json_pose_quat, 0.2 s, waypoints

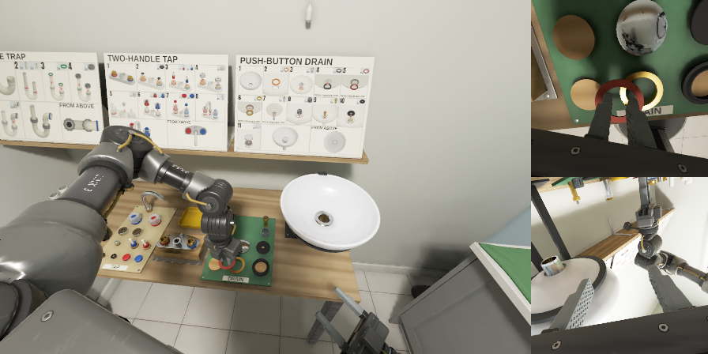R 353 -56 910, 44 89 16, -90 44 0, 70. L 402 280 815, 0 0 -100, -8 -100 0, 18. Base. Head 21 40. Camera 130 31 1469, 72 28 -64, 36 -93 0
{"right": {"position": [0.353, -0.056, 0.910], "rotation": [0.646, -0.343, 0.552, 0.401], "gripper": 0.070}, "left": {"position": [0.402, 0.280, 0.815], "rotation": [0.000, -0.999, 0.038, 0.001], "gripper": 0.018}, "base": [0.000, 0.000, 0.000], "head": [0.370, 0.691]}

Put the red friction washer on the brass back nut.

{"left": {"position": [0.406, 0.266, 0.810], "gripper": 0.021}, "head": [0.369, 0.691]}
